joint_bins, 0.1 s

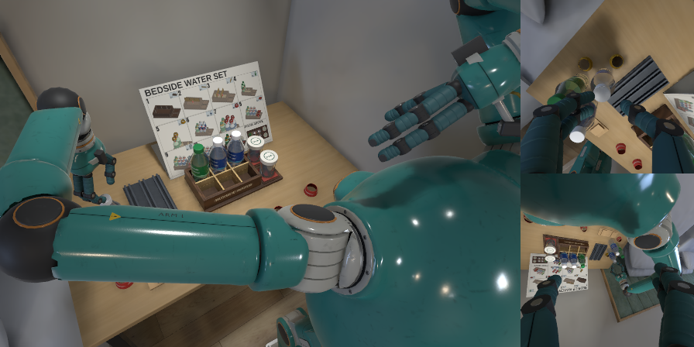R joints 139 28 -29 123 109 -97 21, 106 92 525, 33 54 -78, -59 76 28, 126, tips 0 -75 146, 12 74 147, -12 74 147. L joints 71 99 -66 87 -77 82 -30, 423 539 197, 0 -1 -100, 81 -58 1, 36, tips 0 27 145, 12 -25 146, -12 -27 147. Torso joints 472. Base. Camera -110 411 775, 58 -32 -75, -39 -92 9

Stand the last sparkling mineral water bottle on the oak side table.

128 128 128 128 128 128 128 255 128 128 128 128 128 128 128 128 128 133 123 131 134 125 133 140 88 128 128 128 128 128 128 128 128 128 128 128 128 128
